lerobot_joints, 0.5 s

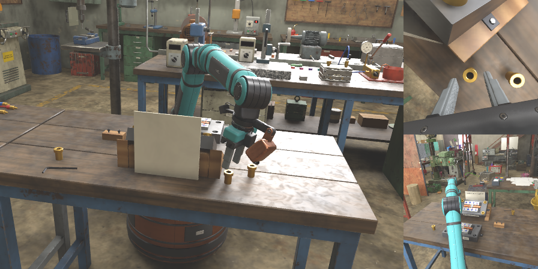R joints -36 27 66 -7 96 -35, 747 470 72, -6 -19 -98, -95 32 0, 45. Base. Camera 1677 691 524, -88 -30 -36, -34 94 5
{"j1.pos": -36.2, "j2.pos": 27.5, "j3.pos": 66.2, "j4.pos": -6.9, "j5.pos": 95.6, "j6.pos": -35.4, "grip.pos": 41, "forward.pos": 0.0, "left.pos": 0.0, "turn_left.pos": 0.0}

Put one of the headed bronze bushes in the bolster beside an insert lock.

{"j1.pos": -35.7, "j2.pos": 26.8, "j3.pos": 70.1, "j4.pos": -6.9, "j5.pos": 92.4, "j6.pos": -35.5, "grip.pos": 41, "forward.pos": -0.1, "left.pos": -0.2, "turn_left.pos": 0.0}
